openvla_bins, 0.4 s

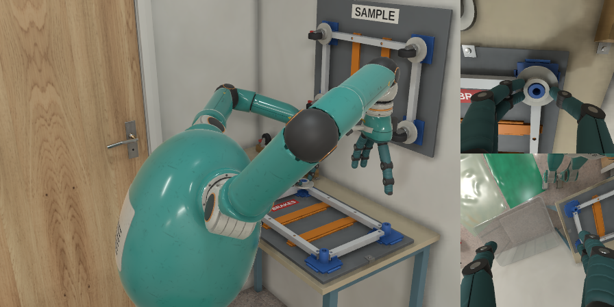R 327 47 1187, 3 93 38, -20 -36 91, 126, tips 0 -75 146, 12 74 147, -12 74 147. L 277 96 1946, 2 93 38, 84 -22 49, 38, tips 0 28 145, 12 -27 146, -12 -27 146. Base. Camera 1691, -3 -93 -38

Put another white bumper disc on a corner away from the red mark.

128 128 128 128 128 128 255 128 128 128 128 128 128 128 128 128 116 113 129 128 128 128 144 128 140 128 128 118 128 128 117 128 128 128 128
